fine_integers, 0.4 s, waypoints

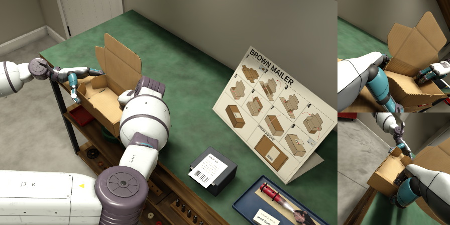R 750 -99 879, 10 -1 -99, 2 100 -1, 19, tips 22 43 152, 29 83 154, 6 83 154. L 725 136 874, 1 -92 -39, -100 1 -3, 119, tips 17 18 144, 30 -149 141, 6 -145 146. Base. Camera 243 -848 1866, 46 50 -73, 73 -69 -1
75020,-9909,87910,237,30394,-95,1905,2196,4313,15157,2927,8261,15409,553,8256,15368,72471,13610,87396,14801,-15205,10172,11900,1732,1817,14448,3023,-14854,14085,648,-14451,14608,0,0,0

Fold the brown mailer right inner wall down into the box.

75134,-10036,87682,269,30345,563,468,2412,6123,14540,2902,6910,15076,577,7618,15172,72511,13635,87331,14907,-15167,10255,11900,1527,1724,14424,3032,-14834,14099,665,-14161,14616,-9,36,-3
